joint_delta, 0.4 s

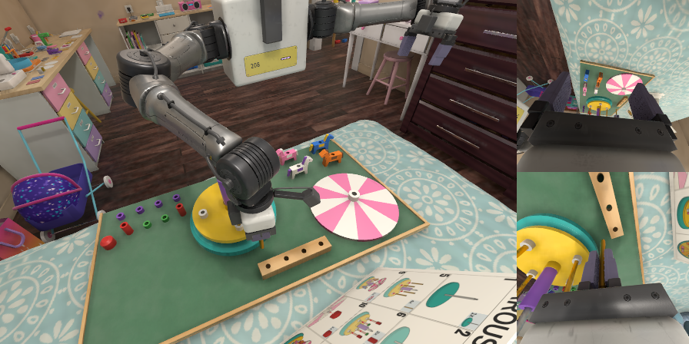R joints 97 32 -111 62 104 -77 127, 670 -286 137, 0 0 -100, 98 -17 0, 9. L joints 87 70 -66 118 108 -98 -36, 419 321 290, 1 -24 -97, 100 4 0, 94. Torso joints 169. Base. Camera 926 -345 542, -70 20 -68, 36 93 -9

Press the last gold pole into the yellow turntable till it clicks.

R542652493678465493527491 L499500499500499501500500 T501
